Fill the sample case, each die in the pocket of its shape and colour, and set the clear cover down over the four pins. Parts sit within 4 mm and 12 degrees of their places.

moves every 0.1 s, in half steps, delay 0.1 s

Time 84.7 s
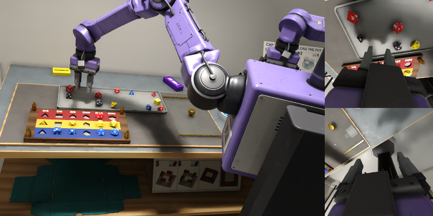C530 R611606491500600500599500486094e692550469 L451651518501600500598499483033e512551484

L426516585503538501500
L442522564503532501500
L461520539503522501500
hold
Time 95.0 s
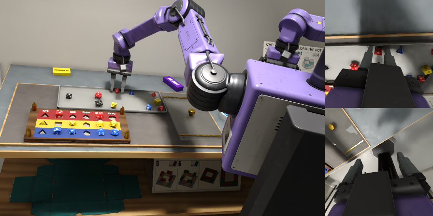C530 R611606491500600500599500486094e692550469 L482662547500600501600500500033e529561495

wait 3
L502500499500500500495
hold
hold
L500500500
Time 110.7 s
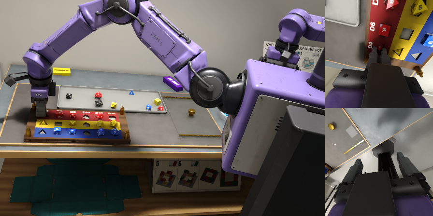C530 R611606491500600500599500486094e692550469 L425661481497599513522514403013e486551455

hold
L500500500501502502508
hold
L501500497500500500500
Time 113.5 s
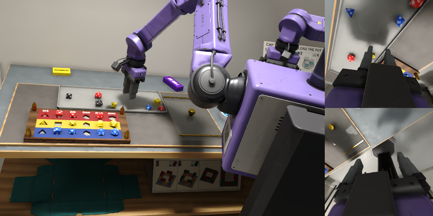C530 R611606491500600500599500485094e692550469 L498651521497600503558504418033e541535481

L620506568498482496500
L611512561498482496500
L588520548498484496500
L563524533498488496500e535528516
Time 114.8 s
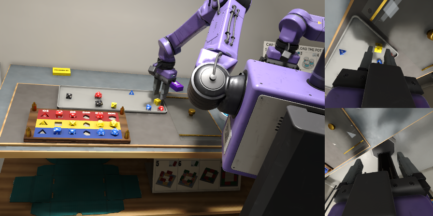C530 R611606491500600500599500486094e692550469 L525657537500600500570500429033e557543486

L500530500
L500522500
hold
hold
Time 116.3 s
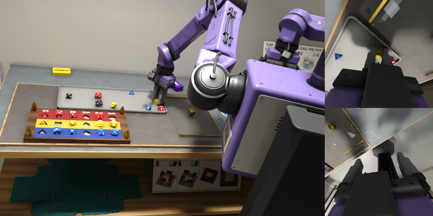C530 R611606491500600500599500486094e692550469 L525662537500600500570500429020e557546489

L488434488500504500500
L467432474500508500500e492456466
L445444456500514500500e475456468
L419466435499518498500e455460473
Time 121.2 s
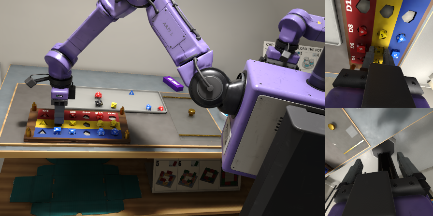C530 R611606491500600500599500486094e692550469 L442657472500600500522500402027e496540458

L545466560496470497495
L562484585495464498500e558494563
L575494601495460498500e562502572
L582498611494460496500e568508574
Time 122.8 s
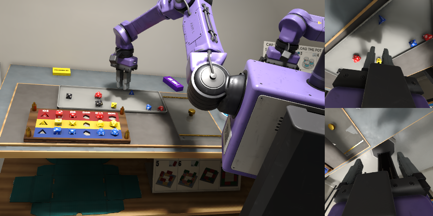C530 R611606491500600500599500486094e692550469 L489652536509599494586489450022e531548489

L543524559500472496500
L525520532501482497500
L512512514
hold
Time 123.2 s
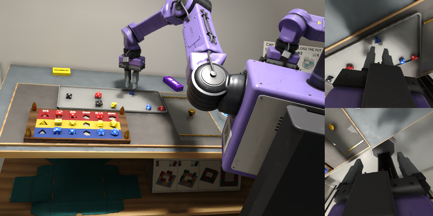C530 R611606491500600500599500486094e692550469 L496655546512599495592487464022e533554493

hold
hold
hold
L500512500
L500524500
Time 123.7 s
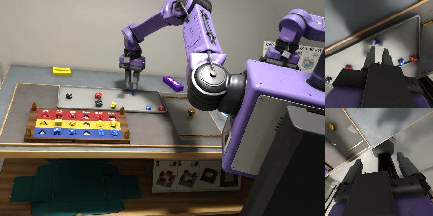C530 R611606491500600500599500485094e692550469 L496656546513599495592487464022e533555493

L500536500
L498540501
L498534501
L500526500
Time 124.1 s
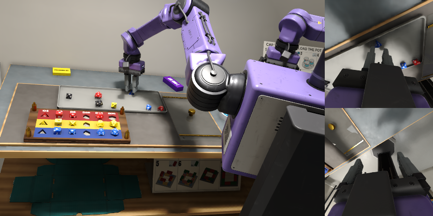C530 R611606491500600500599500486094e692550469 L496661546513599495592487464022e532557495

L500514500
hold
hold
L500502500500500500495
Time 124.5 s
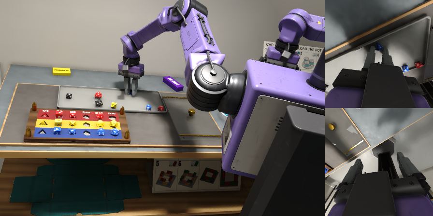C530 R611606491500600500599500486094e692550469 L496663546513599495592487464022e531559495

Le504504503
hold
hold
hold
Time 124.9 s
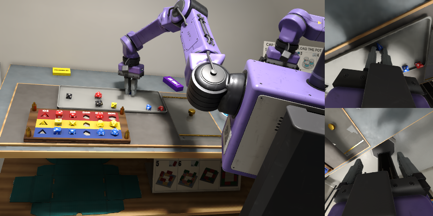C530 R611606491500600500599500485094e692550469 L496664546513599495592487464017e531560496

hold
L502498499500500500497
hold
hold
L500500500
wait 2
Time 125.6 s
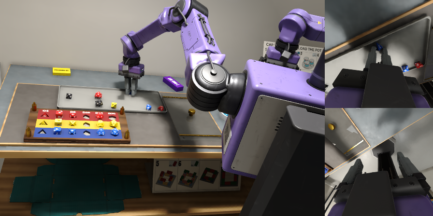C530 R611606491500600500599500486094e692550469 L496664546513599495592487464014e532560495

hold
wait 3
L500500500500500500503
hold
hold
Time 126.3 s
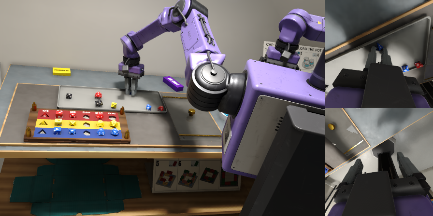C530 R611606491500600500599500486094e692550469 L496664546513599495592486464017e532560496

L500500500500500500496
hold
L500500500500500500497
hold
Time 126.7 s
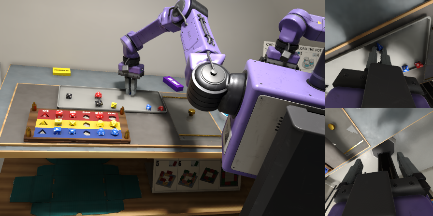C530 R611606491500600500599500486094e692550469 L496663546513599495592486464013e532560496

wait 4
L500500500
hold
L500496500
L500494500
L499490498
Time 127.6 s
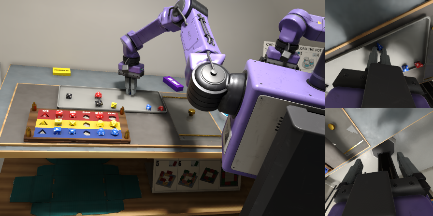C530 R611606491500600500599500486094e692550469 L496663546513599495592486464012e531560495

L499488498
hold
L502494499
hold
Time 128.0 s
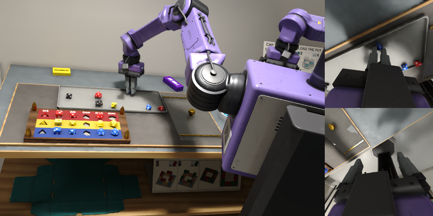C530 R611606491500600500599500486094e692550469 L496662546513599495592486464012e532558495

hold
hold
L500488500
L499474498500498500500
L493452490500488500500
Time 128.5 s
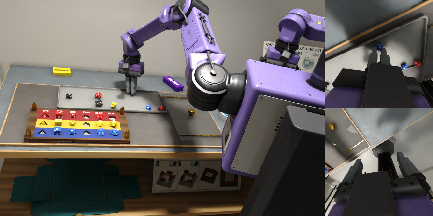C530 R611606491500600500599500486094e692550469 L496661546513599495592486464012e532558495

L485438478500476500500
L468442453500458500500e503448474
L454458429500442500500e497448472
L438478406500430500500e489452470
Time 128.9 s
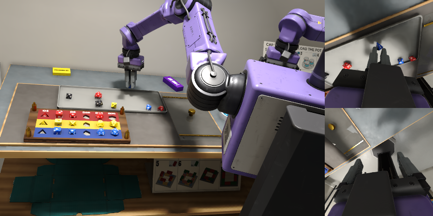C530 R611606491500600500599500485094e692550469 L494653544513599497596487474012e532552492

L427490393499424498500e479458470
L421498385499422498500e472466469
L419500382499422498500e467470469
L421500381500424500500e465474470
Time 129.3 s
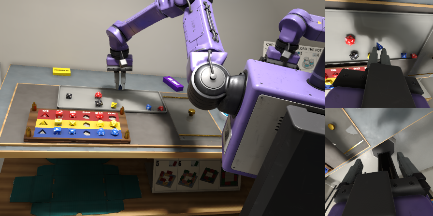C530 R611606491500600500599500486094e692550469 L484650528514599502598486513012e530545487

L421500381500424500500e463478471
L421500381498424501500
L419500382498424501500
L419500382498424501500
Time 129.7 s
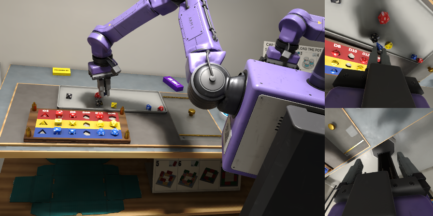C530 R611606491500600500599500485094e692550469 L471650509512599508584486552012e524541482

L418500380500422500500
L418500380500422500500e449502474
L418500380500422500500e447508475
L418502380498424501500e448514476
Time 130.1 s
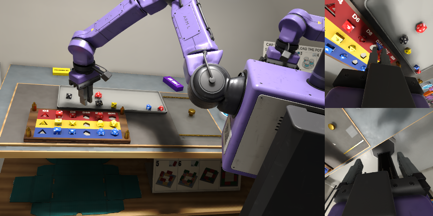C530 R611606491500600500599500486094e692550469 L458650491508599512555486582012e516539477

L418502380498424501500e444516472
L420500383498424501500e444518472
L425502390500424500500e446520473
L439512408500432500500
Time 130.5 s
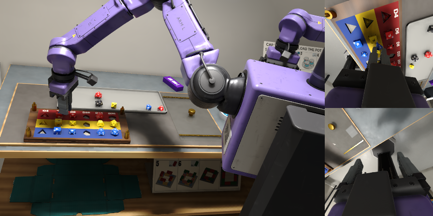C530 R611606491500600500599500486094e692550469 L445650472503599514517486598012e507542473

L455524431500442500500
L472534458498462501500
L486534480498478501500
L494526492
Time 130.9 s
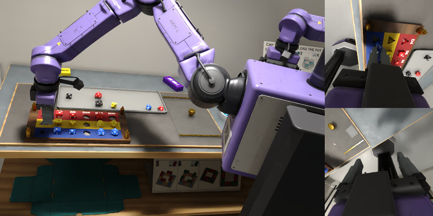C530 R611606491500600500599500486094e692550469 L437653459498599514483486598012e500545470

L499514498
hold
hold
hold
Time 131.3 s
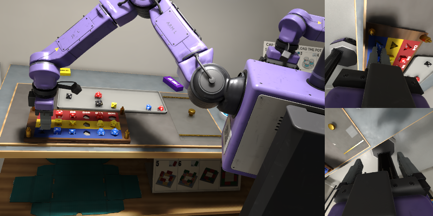C530 R611606491500600500599500485094e692550469 L436657458497599513479486597012e498547470

L500508500500502500500
L500516500
L500520500
L500520500501502502500
L500516500
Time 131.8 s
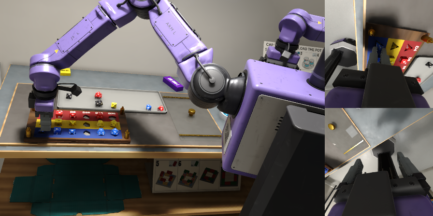C530 R611606491500600500599500486094e692550469 L436659458498599513480486597012e497548469

L500512500
L500510500
hold
hold
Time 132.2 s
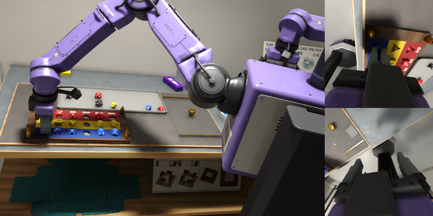C530 R611606491500600500599500486094e692550469 L436661458497599514481486597012e496549469

L502502499
hold
hold
L500500500
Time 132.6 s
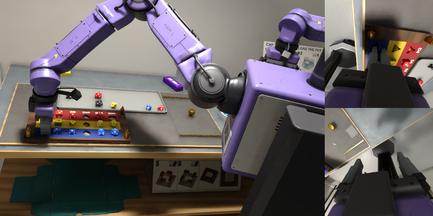C530 R611606491500600500599500486094e692550469 L436661458497599514481486597012e496549469

hold
L500500500500500500509
hold
hold
hold
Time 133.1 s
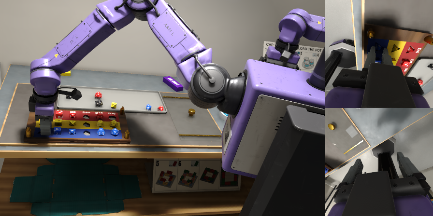C530 R611606491500600500599500485094e692550469 L436661459497599514481486597020e496549469

L499498498
L499488498
L500476500
L505456506500502500500
L514444515499506498500
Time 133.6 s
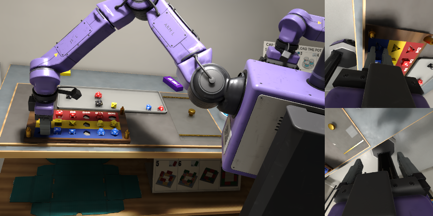C530 R611606491500600500599500486094e692550469 L436660458497599514481486597021e496549469

L528448535497512499500e548472525
L546464553495518498519
L562482576493522499500
L574494591493524499500
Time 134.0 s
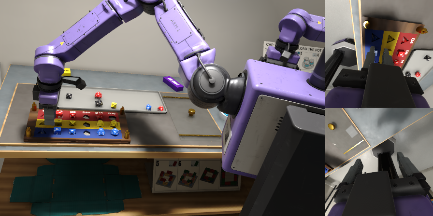C530 R611606491500600500599500486094e692550469 L439652463498599513486487598038e503544472

L581498601493526499500
L583500604493526499500e578492542
L584500603495526498500e580496541
L584500603496526500500
